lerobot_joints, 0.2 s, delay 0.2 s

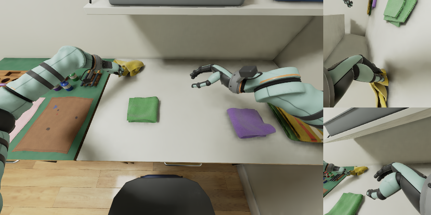R joints 48 73 -22 134 72 -52 113, 501 -113 962, 7 85 -53, 100 -8 0, 36, tips 13 15 104, 17 64 106, 3 64 105. L joints 69 62 -45 81 113 -55 -55, 681 228 839, 51 0 -86, -13 99 -8, 0, tips 13 -32 106, 18 -44 106, 7 -43 106. Torso joints 136. Base. Head 0 41. Camera 217 0 1227, 54 0 -84, 0 -100 0
{"right_j1.pos": 47.8, "right_j2.pos": 72.8, "right_j3.pos": -22.2, "right_j4.pos": 134.2, "right_j5.pos": 72.0, "right_j6.pos": -52.4, "right_j7.pos": 113.1, "right_grip.pos": 45, "right_thumb_x.pos": 12.5, "right_thumb_y.pos": 15.1, "right_thumb_z.pos": 104.4, "right_index_x.pos": 17.4, "right_index_y.pos": 63.8, "right_index_z.pos": 105.7, "right_middle_x.pos": 3.2, "right_middle_y.pos": 63.7, "right_middle_z.pos": 105.1, "left_j1.pos": 69.0, "left_j2.pos": 61.9, "left_j3.pos": -45.3, "left_j4.pos": 80.9, "left_j5.pos": 113.4, "left_j6.pos": -55.1, "left_j7.pos": -55.5, "left_grip.pos": 0, "left_thumb_x.pos": 12.6, "left_thumb_y.pos": -32.4, "left_thumb_z.pos": 106.1, "left_index_x.pos": 18.3, "left_index_y.pos": -44.3, "left_index_z.pos": 106.2, "left_middle_x.pos": 7.2, "left_middle_y.pos": -43.2, "left_middle_z.pos": 106.0, "t1.pos": 135.6, "forward.pos": 0.0, "left.pos": 0.0, "turn_left.pos": 0.0, "pan.pos": 0.1, "tilt.pos": 41.4}

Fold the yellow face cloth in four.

{"right_j1.pos": 47.8, "right_j2.pos": 72.8, "right_j3.pos": -22.2, "right_j4.pos": 134.2, "right_j5.pos": 72.0, "right_j6.pos": -52.4, "right_j7.pos": 113.1, "right_grip.pos": 45, "right_thumb_x.pos": 12.6, "right_thumb_y.pos": 14.4, "right_thumb_z.pos": 104.8, "right_index_x.pos": 17.4, "right_index_y.pos": 64.0, "right_index_z.pos": 105.7, "right_middle_x.pos": 3.3, "right_middle_y.pos": 63.8, "right_middle_z.pos": 105.1, "left_j1.pos": 70.9, "left_j2.pos": 60.4, "left_j3.pos": -47.4, "left_j4.pos": 83.1, "left_j5.pos": 108.1, "left_j6.pos": -49.3, "left_j7.pos": -40.9, "left_grip.pos": 0, "left_thumb_x.pos": 15.8, "left_thumb_y.pos": -65.6, "left_thumb_z.pos": 90.2, "left_index_x.pos": 15.7, "left_index_y.pos": -23.0, "left_index_z.pos": 95.8, "left_middle_x.pos": 4.5, "left_middle_y.pos": -33.3, "left_middle_z.pos": 100.4, "t1.pos": 135.6, "forward.pos": 0.1, "left.pos": 0.1, "turn_left.pos": 0.0, "pan.pos": 0.0, "tilt.pos": 41.3}
